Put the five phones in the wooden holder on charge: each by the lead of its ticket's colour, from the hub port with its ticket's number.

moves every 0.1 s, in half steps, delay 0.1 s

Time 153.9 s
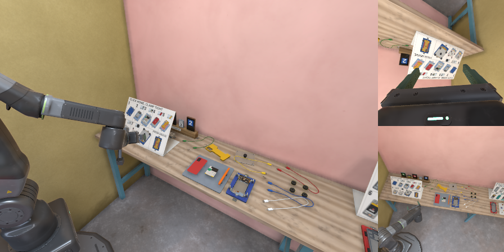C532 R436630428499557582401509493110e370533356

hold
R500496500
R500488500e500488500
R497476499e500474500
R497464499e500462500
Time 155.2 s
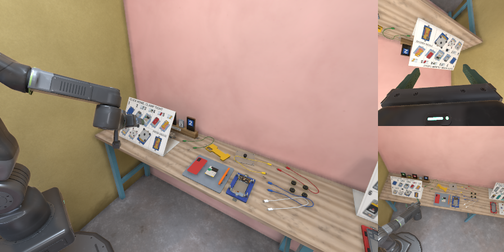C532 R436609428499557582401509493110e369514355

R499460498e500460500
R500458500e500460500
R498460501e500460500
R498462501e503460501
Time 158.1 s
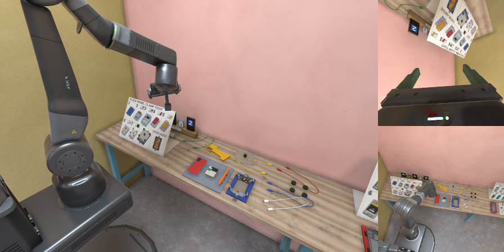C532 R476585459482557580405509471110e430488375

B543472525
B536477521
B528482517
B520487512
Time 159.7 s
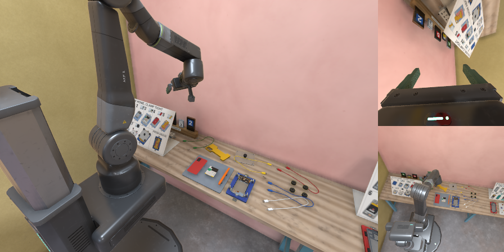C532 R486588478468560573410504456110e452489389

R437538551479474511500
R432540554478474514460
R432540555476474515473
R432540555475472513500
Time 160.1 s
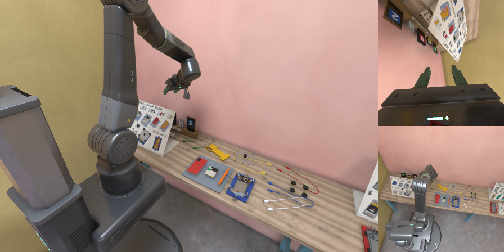C532 R473596488451567556419489442045e457492400

R432542554477472512500
R430542554477474512500
R430540554476474510500
R430540554476474510500
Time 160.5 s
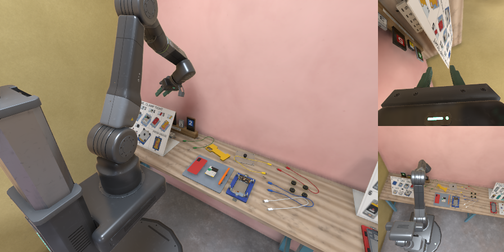C532 R458605501435570531435470431044e460499420

R433538551477476512500
R439536546479478511500
R456526534485482506500
R472516521491490504500
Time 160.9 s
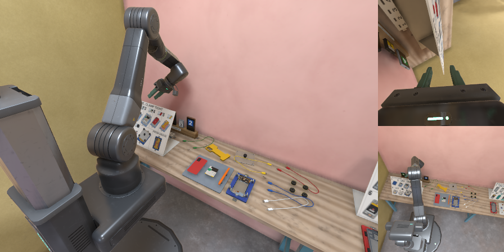C532 R444614512427568506451453427044e458512441

R486504508497496503500
hold
hold
R503498497500500500500
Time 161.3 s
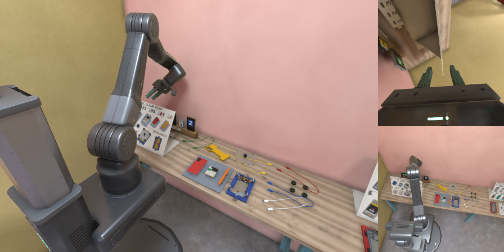C532 R442615514425566502454450426044e457516446

R501500497
hold
R498504494
R496510491
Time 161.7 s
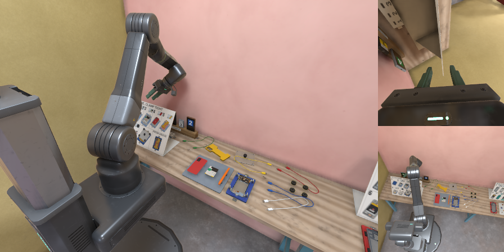C532 R442615514425567502454450426044e457516446

R494520485
R492530482
R489534481
R489532481
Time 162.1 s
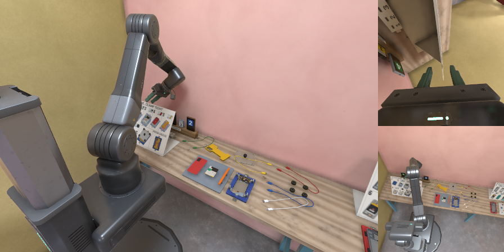C532 R440621511425566502454450426044e457517447

R493524483
R495514489
R498506494
hold
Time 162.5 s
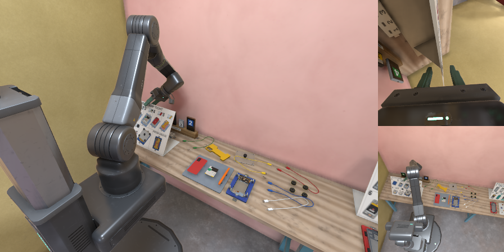C532 R439626508425567502454450426044e457518448

R501498497
R501498497500500500460
R501498497500500500460
R499498498500500500460
hold
R501498497500500500464
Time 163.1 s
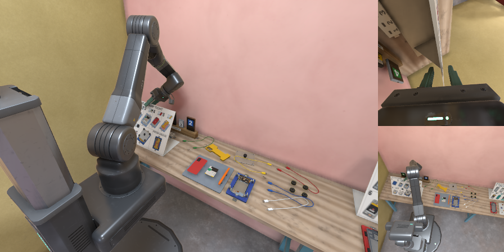C532 R439626508425567502454450426025e457518448

R501498497
hold
hold
hold
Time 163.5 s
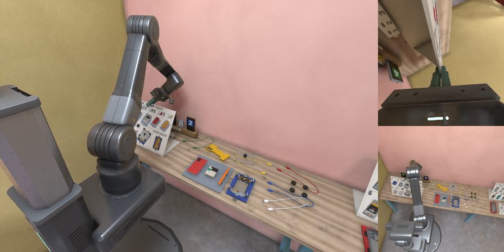C532 R439625508425566501454450427002e457518448

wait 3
R498502496
R497502493
R492500486
R489500481
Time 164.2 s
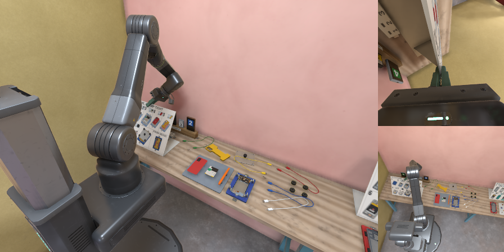C532 R438626508426567502454450427002e457517448

R485500476
R484500474
R484500474
R485500476
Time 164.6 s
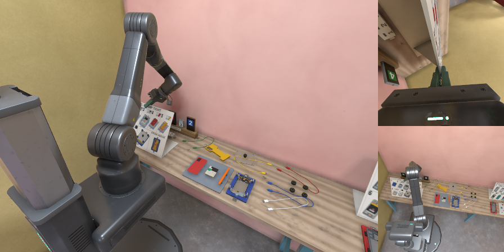C532 R436626504426567502454450427002e455515446

R483500477
R483500477
R484500474
R487500475
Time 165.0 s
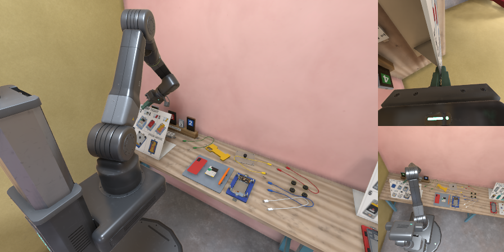C532 R432626498426567502454450427002e453512443

R488500477
R487500480
R488500483
R493500488
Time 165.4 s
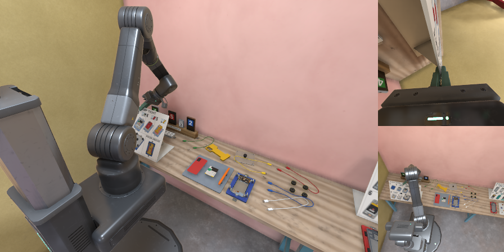C532 R430626494426567502454450427002e452511441

hold
hold
hold
R499500498500500500522
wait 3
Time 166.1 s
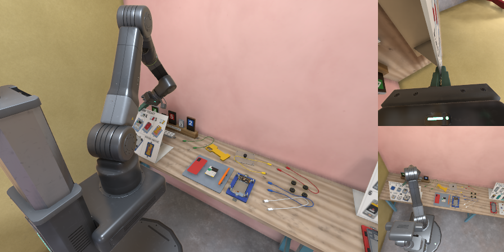C532 R429626493426567502454450427002e452510440

hold
R499498498
R501490502
R505480507
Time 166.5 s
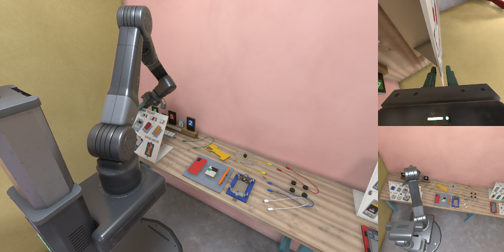C532 R429626493425567502454450427024e452510441

R511466515
R516448521
R517446523
R512460517
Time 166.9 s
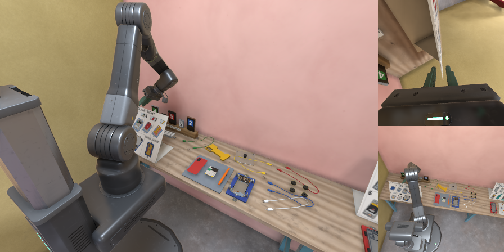C532 R432617497426567502454450427024e452508438

R507476510
R503488503
hold
hold
